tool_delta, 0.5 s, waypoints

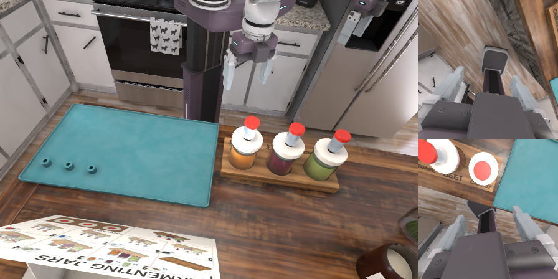R 123 368 521, 0 100 -1, -94 0 -35, 94. L 493 341 766, 0 100 0, -77 0 -63, 94. Base. Camera 641, 6 76 64, 100 -8 0

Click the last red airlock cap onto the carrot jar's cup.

done
